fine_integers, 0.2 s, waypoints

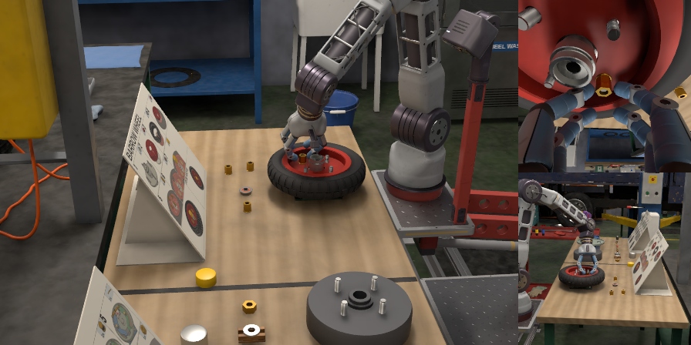R 665 129 91, 7 -45 -89, 99 15 0, 23, tips 18 -19 147, 18 19 147, -18 19 146, -18 -18 146. Base. Camera 869 1739 866, -5 -89 -46, -100 6 -1
66470,12883,9102,17879,20838,-4358,2259,1799,-1942,14655,1842,1917,14676,-1842,1861,14629,-1842,-1848,14645,0,0,0

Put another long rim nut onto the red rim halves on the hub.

66712,13084,10397,18027,20835,-4330,2237,1800,-1938,14659,1842,1955,14683,-1842,1816,14620,-1842,-1804,14636,4,-2,1
